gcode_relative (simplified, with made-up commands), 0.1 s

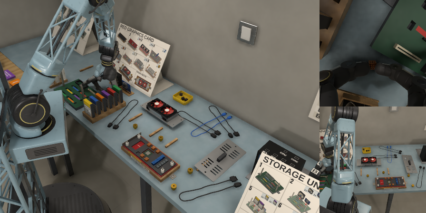R 380 386 13, -18 4 -98, -81 56 17, 8, tips 0 -17 158, 30 125 157, 0 14 161, -30 121 161. Base. Camera 275 -1038 983, 23 76 -61, 96 -28 0

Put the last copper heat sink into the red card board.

G91 G1 X0.0 Y0.0 Z0.0 A0.0 B0.0 C0.0 S0.0
